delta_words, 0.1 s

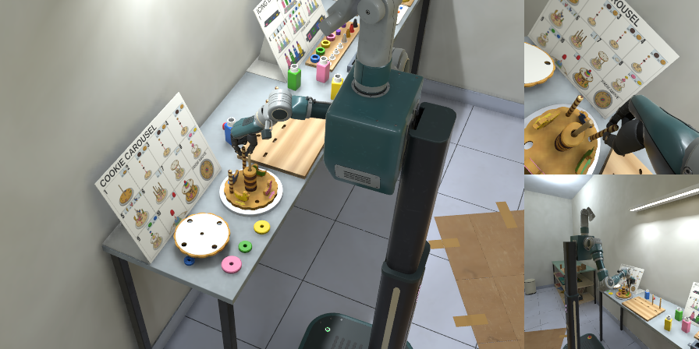R -89 1412 1467, -4 100 0, -98 -4 20, 0, tips 16 35 124, 16 56 125, 6 45 63, -10 42 56, -22 42 51. Base. Camera 1530, -2 72 70, 100 2 0

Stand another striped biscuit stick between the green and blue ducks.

R left 1 down 4 tipaway 0 open 1t502515495i503485494m500500500r500500500l500500500
